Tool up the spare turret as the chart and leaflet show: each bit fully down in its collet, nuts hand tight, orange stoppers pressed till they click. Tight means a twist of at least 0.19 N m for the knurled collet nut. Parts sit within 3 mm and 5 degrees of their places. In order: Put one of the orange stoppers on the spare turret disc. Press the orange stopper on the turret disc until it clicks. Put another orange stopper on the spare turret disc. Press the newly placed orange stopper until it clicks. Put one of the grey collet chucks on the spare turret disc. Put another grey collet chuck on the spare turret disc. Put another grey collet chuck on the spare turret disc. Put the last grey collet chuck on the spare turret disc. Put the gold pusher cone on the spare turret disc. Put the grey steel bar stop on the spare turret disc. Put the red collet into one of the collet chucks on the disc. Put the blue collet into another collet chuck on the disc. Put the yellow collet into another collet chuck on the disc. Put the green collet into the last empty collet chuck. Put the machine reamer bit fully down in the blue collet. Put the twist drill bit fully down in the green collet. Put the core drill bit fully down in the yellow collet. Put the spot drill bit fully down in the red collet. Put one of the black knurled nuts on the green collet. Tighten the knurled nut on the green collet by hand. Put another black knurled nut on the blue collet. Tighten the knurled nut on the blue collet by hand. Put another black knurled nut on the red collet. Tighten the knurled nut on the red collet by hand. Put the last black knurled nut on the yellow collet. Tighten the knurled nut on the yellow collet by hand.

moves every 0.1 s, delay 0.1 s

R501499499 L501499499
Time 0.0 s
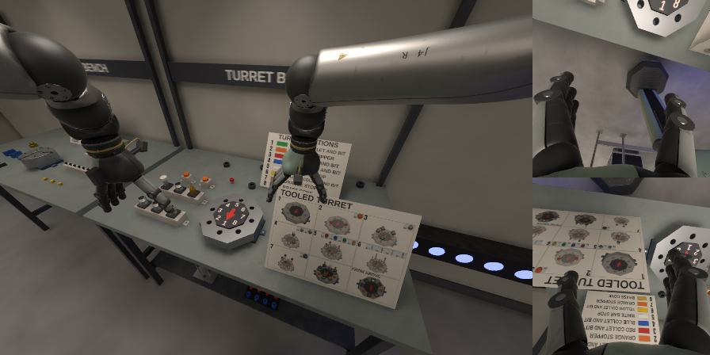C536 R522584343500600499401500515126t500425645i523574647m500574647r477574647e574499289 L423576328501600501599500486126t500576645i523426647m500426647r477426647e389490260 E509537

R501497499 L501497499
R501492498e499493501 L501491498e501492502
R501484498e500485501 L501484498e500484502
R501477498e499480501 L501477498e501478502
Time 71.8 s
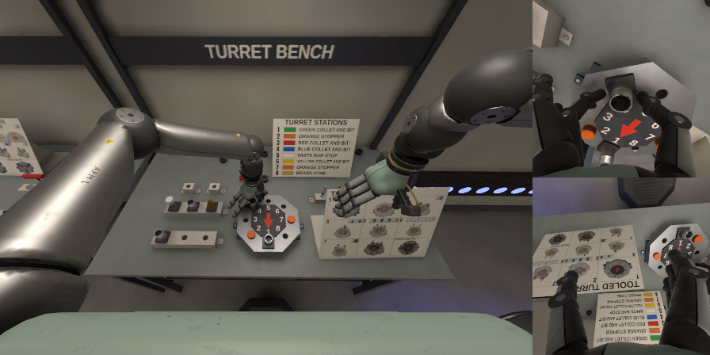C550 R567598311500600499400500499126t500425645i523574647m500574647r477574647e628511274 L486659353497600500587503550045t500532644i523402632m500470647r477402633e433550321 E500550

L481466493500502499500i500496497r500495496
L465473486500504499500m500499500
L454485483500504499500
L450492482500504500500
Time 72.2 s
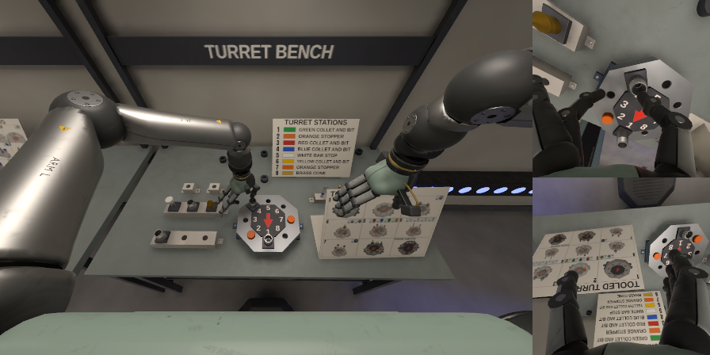C550 R567598311500600499400500499126t500425645i523574647m500574647r477574647e628511274 L473648349498600501589501546046t500533644i523397629m500469647r477397629e417542318 E500550

L448497480499504500500
L449499480499504499500
L449501480499504499500e458496477
L450500480500504500500
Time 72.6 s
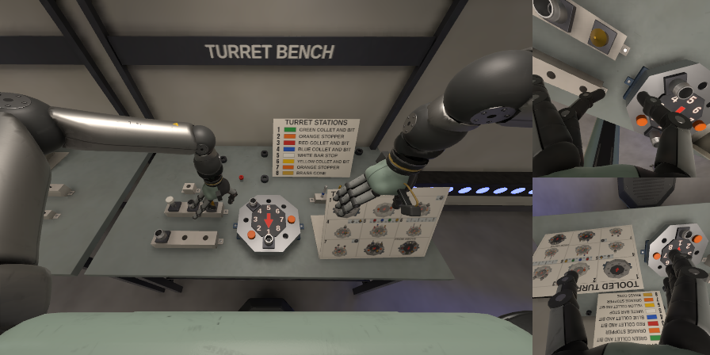C550 R567598311500600499400500499126t500425645i523574647m500574647r477574647e628511274 L451648340499600500591501540047t500533644i523398629m500468647r477397629e397539308 E500550

L450500481500504500500
L449500481499504500500
L449500481499504500500e460509464
L449500481500504500500
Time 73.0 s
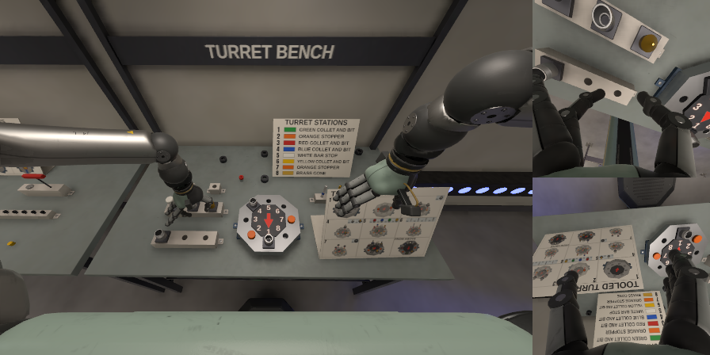C550 R567598311500600499400500499126t500425645i523574647m500574647r477574647e629511274 L432648333499600500594501535047t500533644i523398629m500468647r477397629e383539298 E500550

L449501480500504500500
L450502481500504500500
L451505480500504500500
L454508481500504500500e479515461
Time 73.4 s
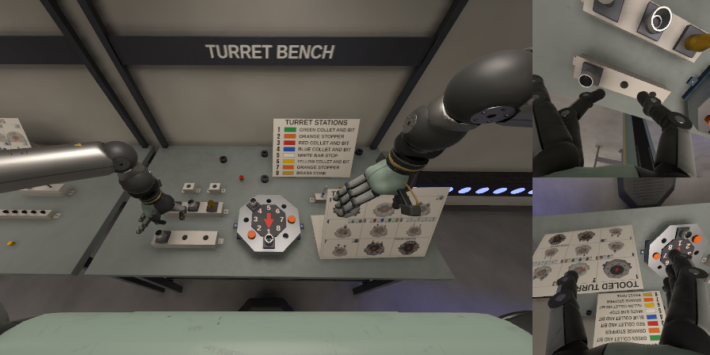C550 R567598311500600499400500499126t500425645i523574647m500574647r477574647e629511274 L408649324500600501596500529047t500533644i523398629m500468647r477397629e365544274 E500550

L464515485499503500500
L476519491500502500500
L489512496500501500500
L497503498
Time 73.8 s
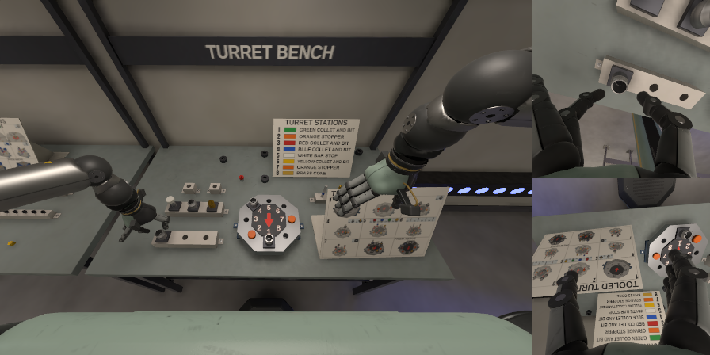C550 R567598312500600499400500499126t500425645i523574647m500574647r477574647e629511275 L397656320500600500597500525047t500533644i523398629m500468647r477397629e362548266 E500550

hold
hold
hold
hold
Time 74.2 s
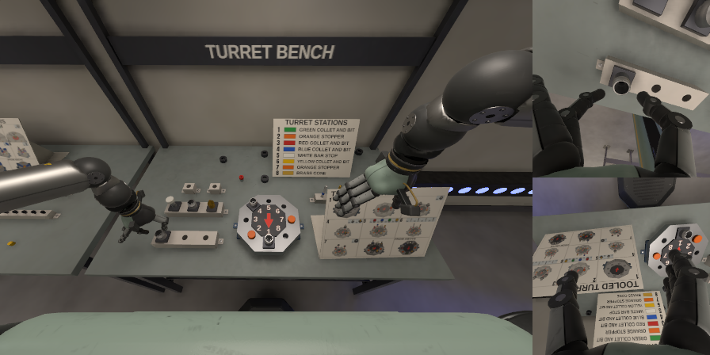C550 R567598311500600499400500499126t500425645i523574647m500574647r477574647e629511275 L396656319500600500597500525047t500533644i523398629m500468647r477397629e361549265 E500550

L501499500
L502499500
hold
hold
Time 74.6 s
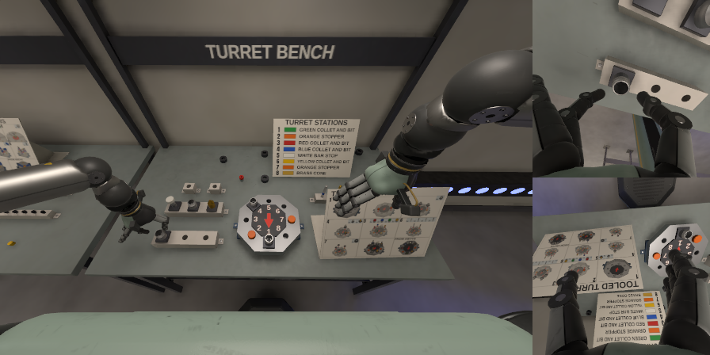C550 R567598311500600499400500499126t500425645i523574647m500574647r477574647e629511275 L397656320500600500597500526047t500533644i523398629m500468647r477397629e361549266 E500550

hold
L500506499m500501500
L499513498t500495500i500502502m500508499r500501501
L500517498t500499500i500500499m500501500r500501500
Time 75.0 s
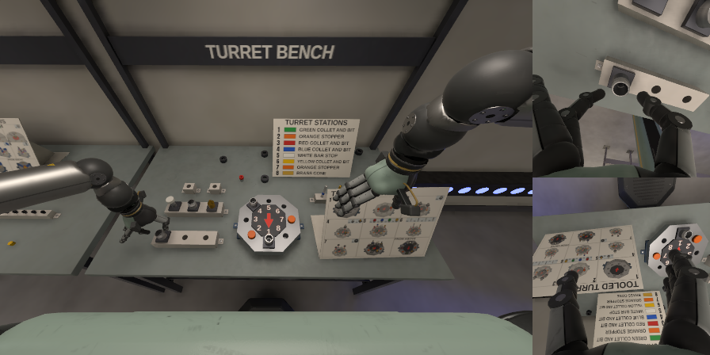C550 R567598311500600499400500499126t500425645i523574647m500574647r477574647e629511275 L396659319500600500597500525044t500532644i523398630m500470646r477397629e362549267 E500550

L500519499t500496500i500501500m500506499e503510505
L501517499501499500500t500501500i500499499m500498500r500499499e502512503
L501513498i500498498r500498498e501511501
L500506499i500497498m500497501e501504502
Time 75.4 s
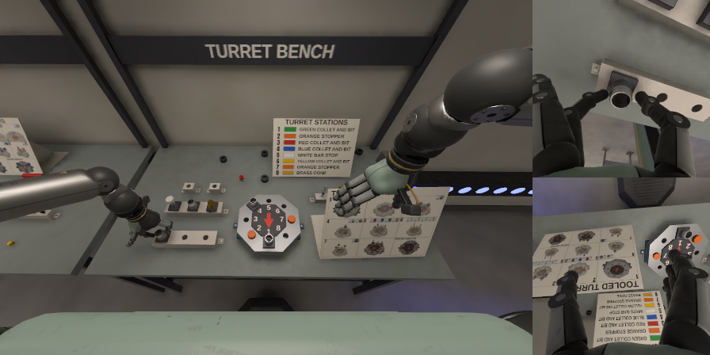C550 R567598311500600499400500499126t500425645i523574647m500574647r477574647e629511274 L397666319500600500596500526041t500531644i523401632m500472646r477401632e362554268 E500550

Li500496496r500496496
Li500497497r500497498
hold
Lt500499501m500502500r500497497
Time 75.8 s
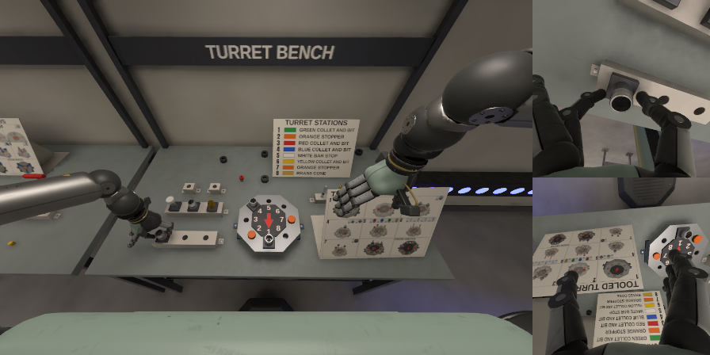C550 R567598311500600499400500499126t500425645i523574647m500574647r477574647e629511275 L396667320500600500596500526043t500531644i523398629m500470647r477400631e362554268 E500550

Lt500495501m500506500
Lt500492500m500509500
Lt500490500m500511500
Lt500494500m500506500
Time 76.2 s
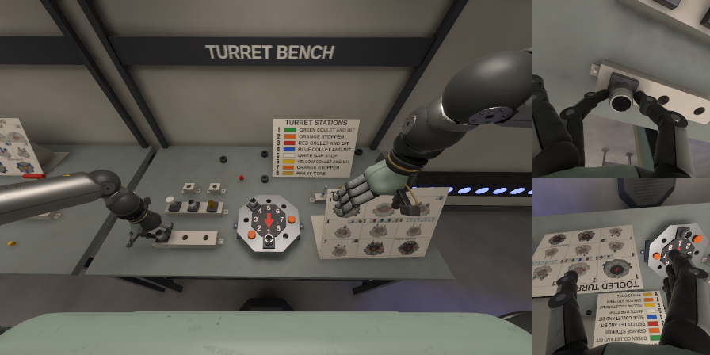C550 R567598311500600499400500499126t500425645i523574647m500574647r477574647e629511275 L396667319500600500596500526030t500525645i523397629m500477647r477398629e362554268 E500550

Lt500499500m500502499
Lt500487495i500503503m500521491r500502502
Lt500475489i500506505m500538480r500506505
Lt500467483i500506505m500548469r500506505
Li500506505m500547470r500506505
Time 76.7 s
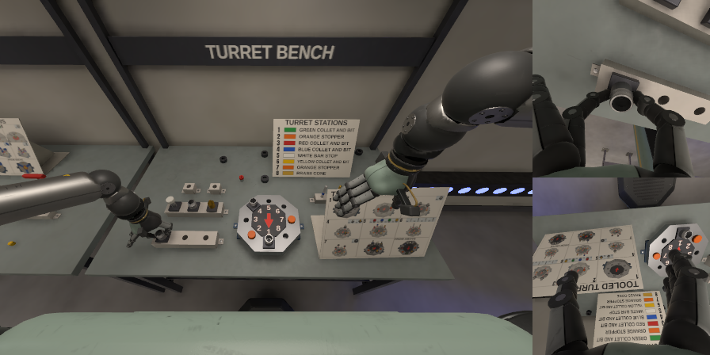C550 R567598311500600499400500499126t500425645i523574647m500574647r477574647e629511275 L396667319500600500596500526027t500523645i523400631m500479646r477400631e362554268 E500550

Lt500467483i500506505r500506505
Li500507505r500507505
Lt500468484i500506504m500547470r500507505
L501497499
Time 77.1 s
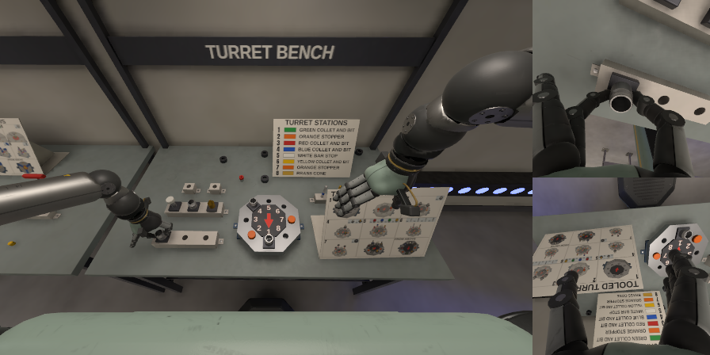C550 R567598311500600499400500499126t500425645i523574647m500574647r477574647e629511275 L396667319500600500596500526026t500522644i523407637m500479646r477407637e362554268 E500550

L501489499i500505503r500505503
L500477499i500505503
L500462499
L504452500i500504502r500503501
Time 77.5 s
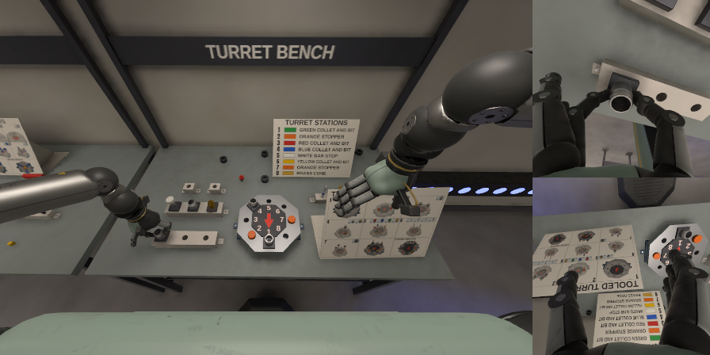C550 R567598311500600499400500499126t500425645i523574647m500574647r477574647e629511274 L397663319500600500596500526026t500522644i523414641m500479646r477414642e362553266 E500550

L519456503
L536468507i500503501r500503502
L547481510i500503501r500505502
L552489511i500503501r500504502e522490543
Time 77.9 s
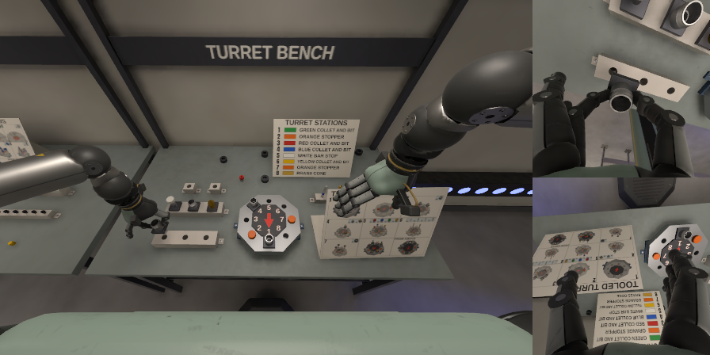C550 R567598311500600499400500499126t500425645i523574647m500574647r477574647e629511275 L404646321500600501596499526026t500522644i523418643m500479646r477417643e362549267 E500550

L554495509i500504501r500502501
L553496509r500502501
L554497508
L555497509e540493544
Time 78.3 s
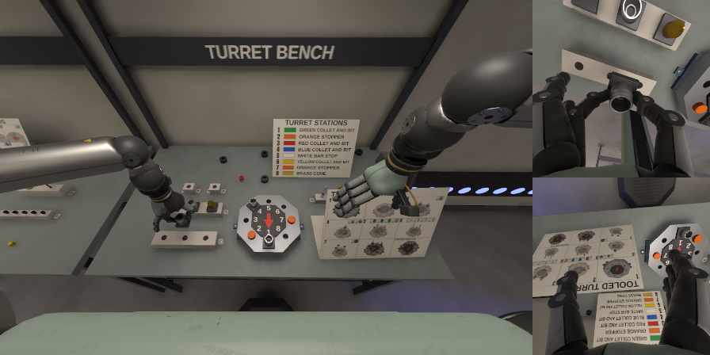C550 R567598311500600499400500499126t500425645i523574647m500574647r477574647e629511274 L430644326500600500596500526026t500522644i523423645m500479646r477421645e376546290 E500550

L552497509500500500500e541487540
L553496510e544491537
L554497510e546498534
L553500509e547502530
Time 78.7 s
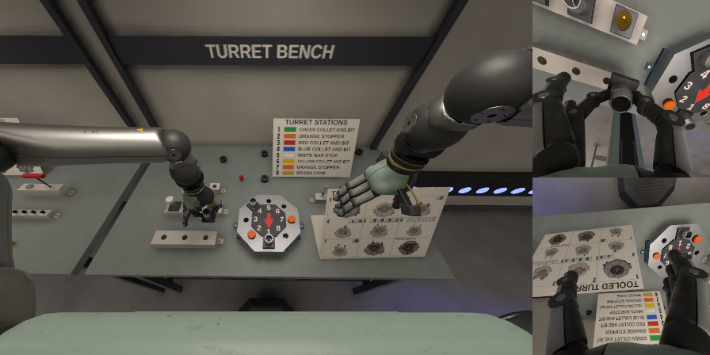C550 R567598311500600499400500499126t500425645i523574647m500574647r477574647e628511274 L453643331500600500596500526026t500522644i523423645m500479646r477422645e394542306 E500550

L553502509
L550505509
L538511506
L525516504
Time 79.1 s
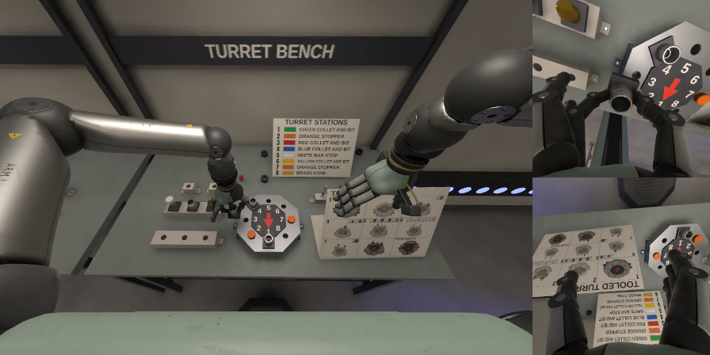C550 R567598311500600499400500499126t500425645i523574647m500574647r477574647e628511274 L475645336500600500596500526026t500523644i523423645m500479646r477422645e412545316 E500550

L511512501
hold
hold
hold
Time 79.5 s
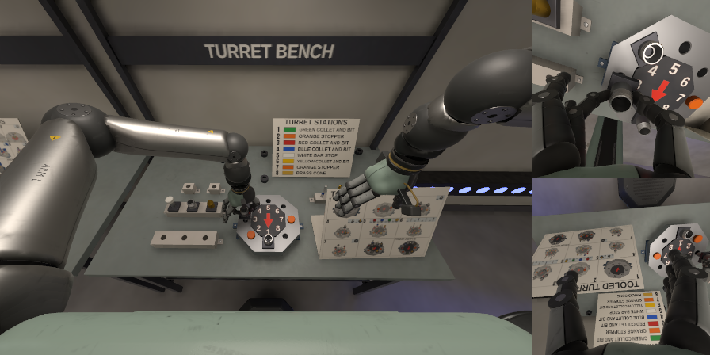C550 R567598311500600499400500499126t500425645i523574647m500574647r477574647e628511274 L479650337500600500596500526026t500522644i523423645m500479646r477422645e416548317 E500550

hold
hold
hold
L498498499
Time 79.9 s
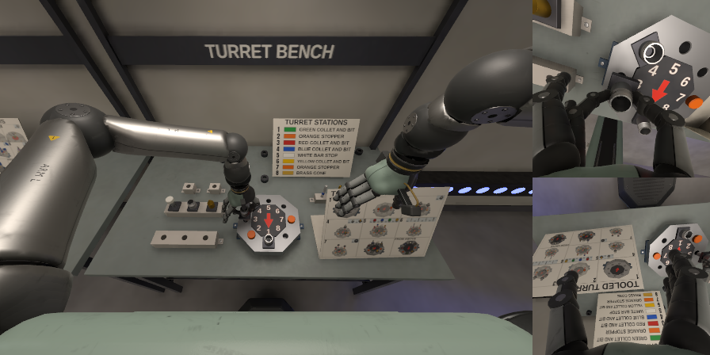C550 R567598311500600499400500499126t500425645i523574647m500574647r477574647e628511274 L479650337500600500596500526026t500522644i523423645m500479646r477422645e415548317 E500550

hold
hold
hold
hold
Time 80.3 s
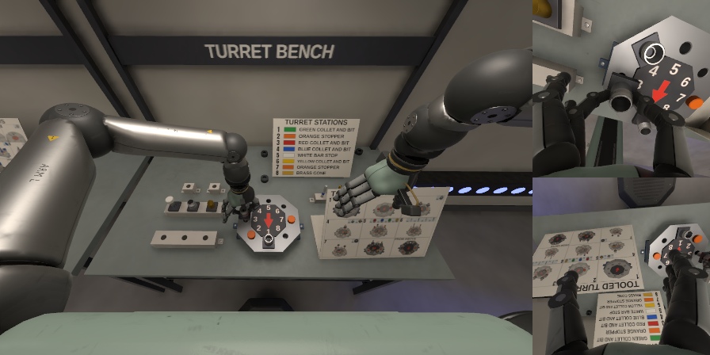C550 R567598311500600499400500499126t500425645i523574647m500574647r477574647e628511274 L479650337500600500596500526026t500522644i523423645m500479646r477422645e415548317 E500550

L500500499
L500502499500500501500
L499502498
L499502498
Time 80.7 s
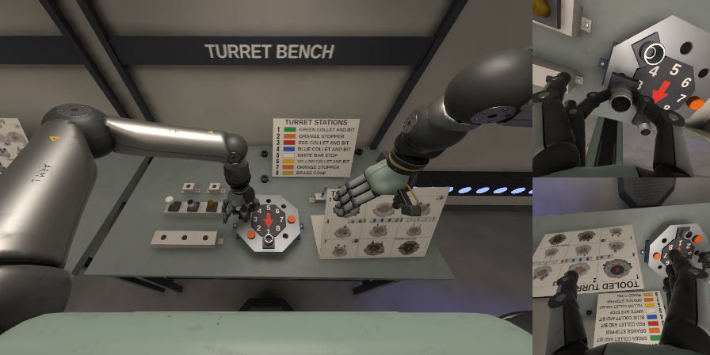C550 R567598311500600499400500499126t500425645i523574647m500574647r477574647e628511274 L479651337499600500596501526026t500522644i523423645m500479646r477422645e416548318 E500550

L499503498
L499503498
L499503499
L500504499
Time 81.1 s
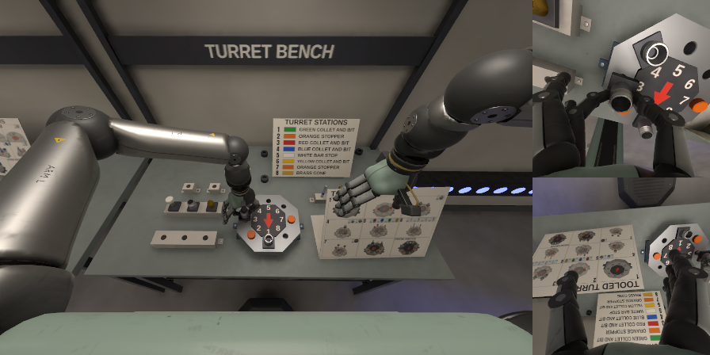C550 R567598311500600499400500499126t500425645i523574647m500574647r477574647e628511274 L479653337499600500596501526026t500522644i523423645m500479646r477422645e416550318 E500550

L500504499
L499503499
L499503499
L499503499
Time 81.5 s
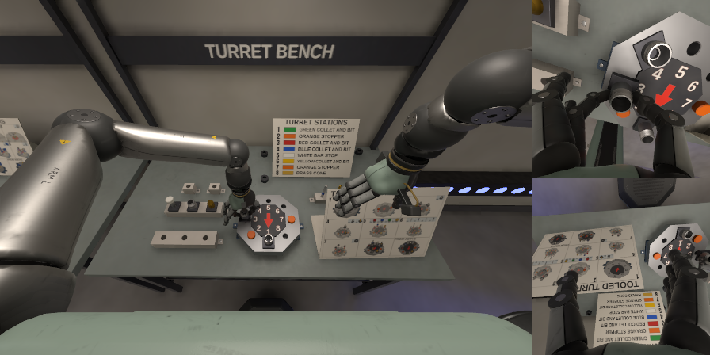C550 R567598311500600499400500499126t500425645i523574647m500574647r477574647e628511274 L479655337499600500596501526026t500522644i523423645m500479646r477422645e417551318 E500550

L499503499
L499503499
L500503499
L500503498
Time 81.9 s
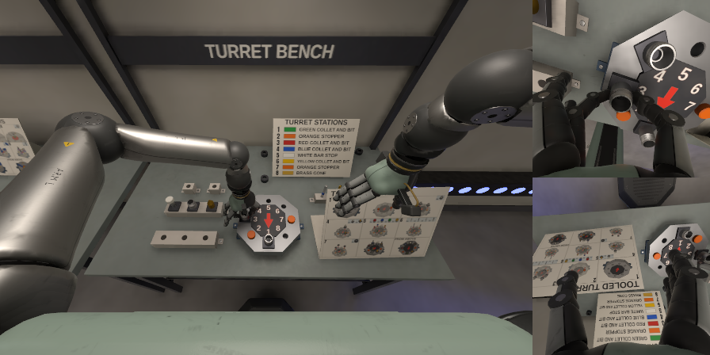C550 R567598311500600499400500499126t500425645i523574647m500574647r477574647e628511274 L479657337499600500596501526026t500522644i523423645m500479646r477422645e417553318 E500550

L499504498
L499504499
L499503499
L499503499
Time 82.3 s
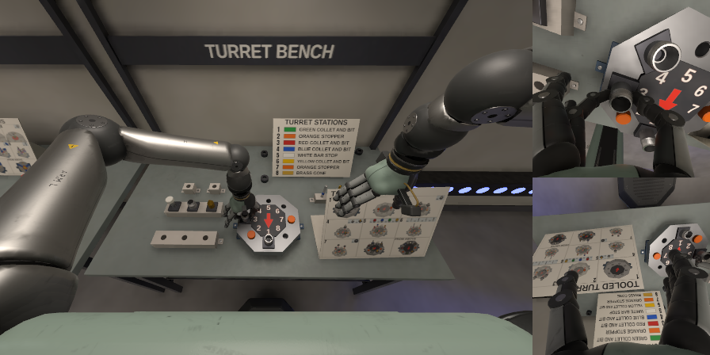C550 R567598311500600499400500499126t500425645i523574647m500574647r477574647e628511274 L479660337499600500596501526026t500522644i523423645m500479646r477422645e418554318 E500550

L499503499
L499503499
hold
hold
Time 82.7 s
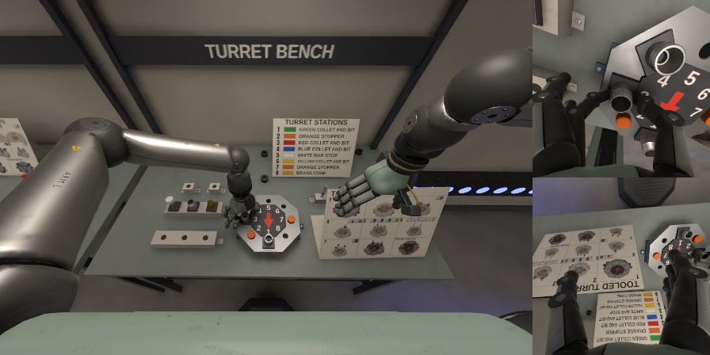C550 R567598311500600499400500499126t500425645i523574647m500574647r477574647e628511274 L479662337499600500596501526026t500522644i523423645m500479646r477422645e418555318 E500550

hold
L500501499t500475489m500538480
L500501499500501500500t500491497m500514495
Lt500501500m500501500
Lm500501500
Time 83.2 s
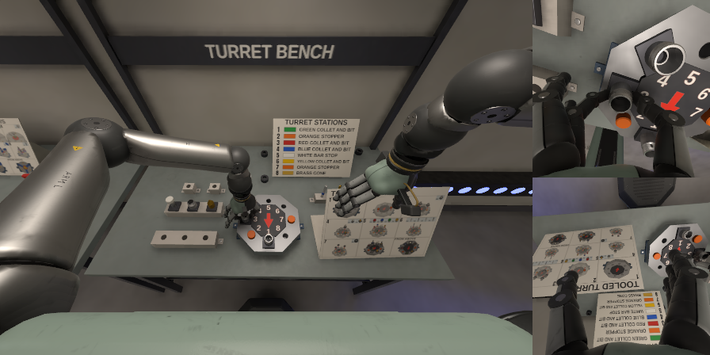C550 R567598311500600499400500499126t500425645i523574647m500574647r477574647e628511274 L479662337499600500597501526027t500523644i523423645m500478646r477422645e418555318 E500550

Lt500501500m500501500
Lt500501500m500501500
Lt500503500i500495498m500498500r500495498
Lt500508500i500490495m500493499r500489494
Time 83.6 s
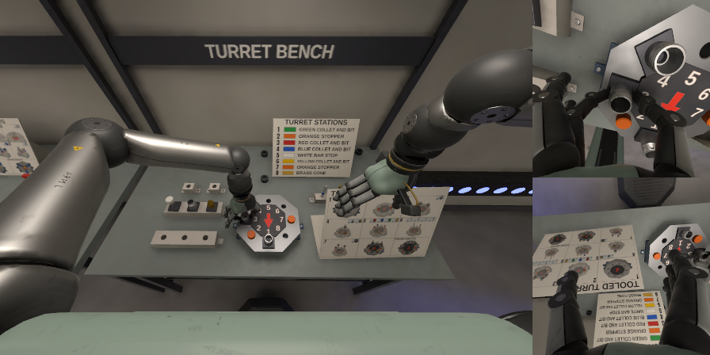C550 R567598311500600499400500499126t500425645i523574647m500574647r477574647e628511274 L479662337499600500597501526031t500525644i523423645m500476647r477422645e418555318 E500550

Li500487493m500493499r500486492
Lt500504500i500484490m500495500r500487492
L499496499i500489493m500498500r500487491
L499482499t500502500i500492494m500498500r500490492
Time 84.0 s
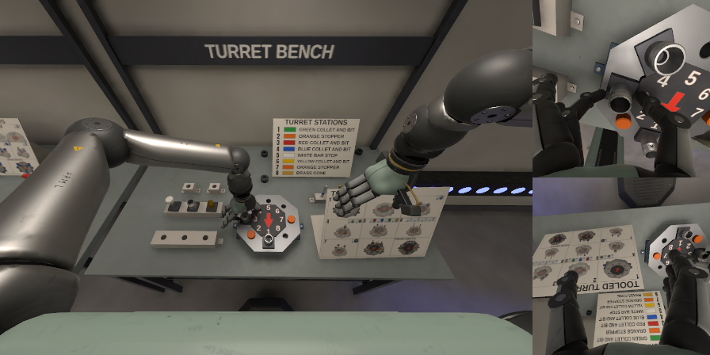C550 R567598311500600499400500499126t500425645i523574647m500574647r477574647e628511274 L479662337499600500597501526044t500531644i523407636m500470646r477406637e418555318 E500550

L497469500500499500500i500494496
L486467503500493500500i500495497r500496497
L475475506500486500500i500496497r500496496e478482493
L466485509500483500500r500497497e474490490
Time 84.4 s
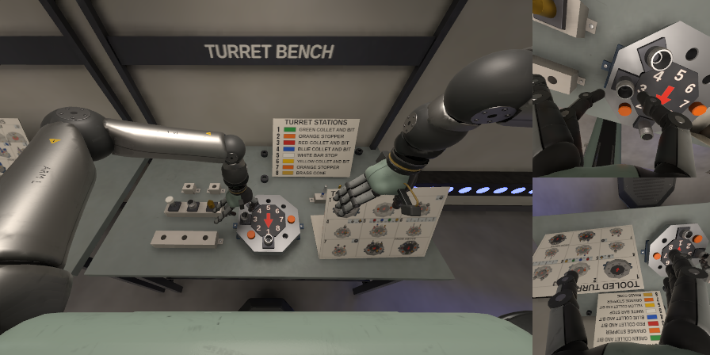C550 R567598311500600499400500499126t500425645i523574647m500574647r477574647e628511274 L474650338499600500593501536047t500533644i523398630m500468646r477399630e411548316 E500550

L461492511500482500500e472496488
L460497510500482500500
L460498511500482500500
L460500510500482500500
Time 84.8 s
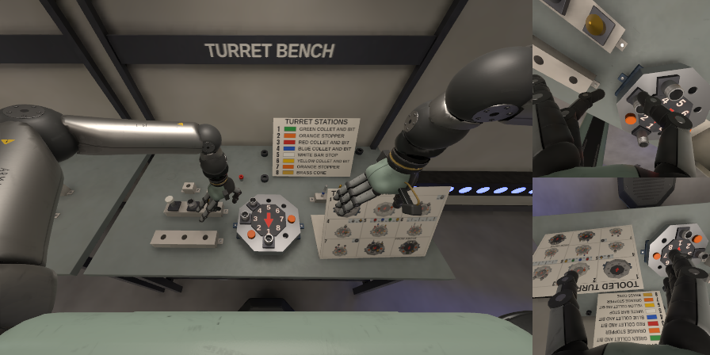C550 R567597311500600499400500499126t500425645i523574647m500574647r477574647e628511274 L457647343499600500580501559047t500533644i523398630m500468646r477397629e399546310 E500550

L461501510500482500500
L461500511500482500500
L461501511500483501500
L462502510500483501500
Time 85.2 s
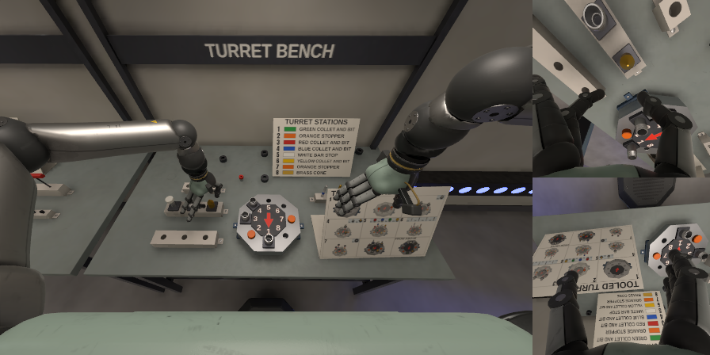C550 R567597311500600499400500499126t500425645i523574647m500574647r477574647e628511274 L442647348500600499564501577047t500533644i523398630m500468646r477397629e392547305 E500550

L461503511500482500500
L461505511501482500500e489501490
L463508510501482500500
L472514507501485500500
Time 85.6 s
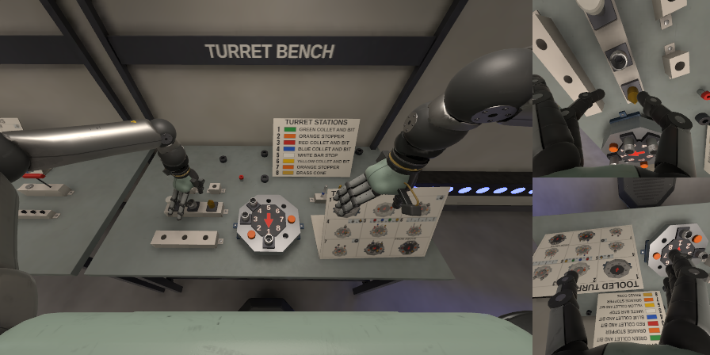C550 R567598311500600499400500499126t500425645i523574647m500574647r477574647e629511274 L423651353500600500538500592047t500533644i523398630m500468646r477397629e384549299 E500550

L480519504500488500500
L489512502500493500500
hold
L501499499
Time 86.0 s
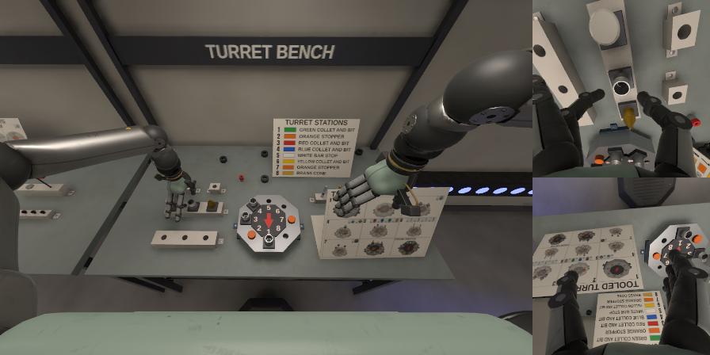C550 R567598311500600499400500499126t500425645i523574647m500574647r477574647e629511274 L418656354500600499527501596047t500533644i523398630m500468646r477397629e383552298 E500550

hold
hold
hold
L500505499500499501500
L500512499t500495500i500501500m500508499r500502502
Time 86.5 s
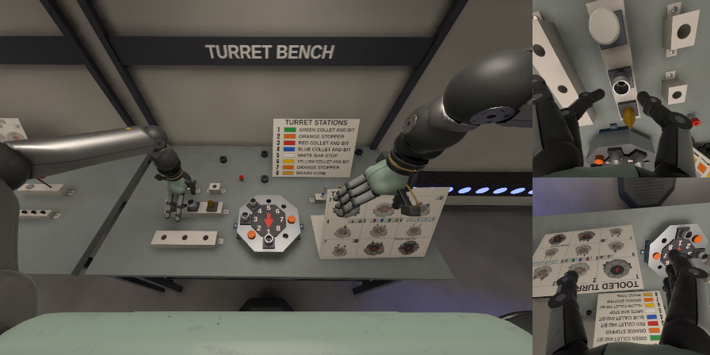C550 R567598311500600499400500499126t500425645i523574647m500574647r477574647e629511274 L418656354500600500527500596047t500533644i523398630m500468646r477397629e383552298 E500550

L500517499500499500500t500499500i500500499m500501500r500500501
L499518499501499500500t500497500i500499499m500505500
L500516498501499500500t500501501i500498498m500498501
L500512498
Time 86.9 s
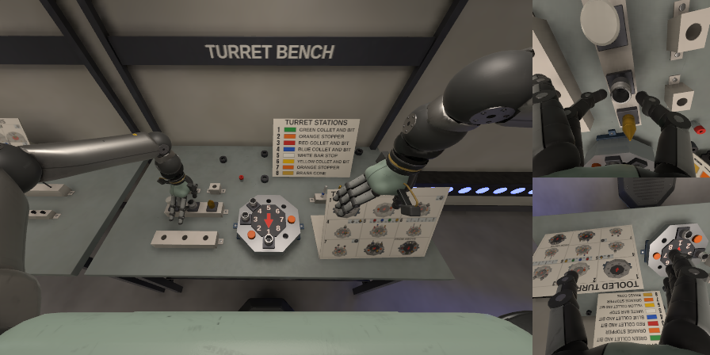C550 R567598311500600499400500499126t500425645i523574647m500574647r477574647e628511274 L418664354499600500526500597041t500530644i523401632m500472646r477398630e385556299 E500550

L500506499t500501500i500496496r500499499
Li500496496m500499500
Lr500498498
hold
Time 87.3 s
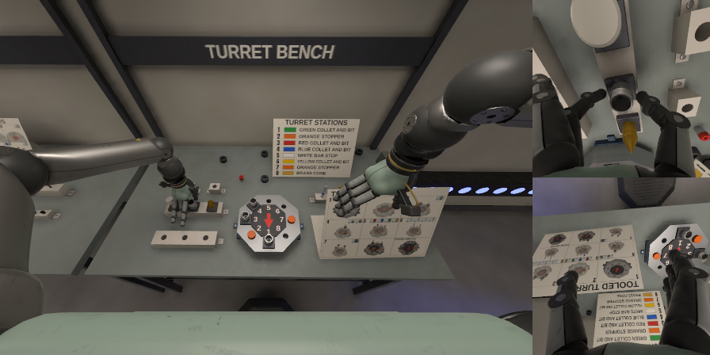C550 R567598311500600499400500499126t500425645i523574647m500574647r477574647e629511274 L418667354500600500525500597044t500531645i523402633m500470647r477399631e385557299 E500550

L500499499t500498500m500502500
Lt500495500m500505500
Lt500492500m500509500r500498498
L500499499500499500500t500489500m500511500
Lt500497500i500496496m500505499
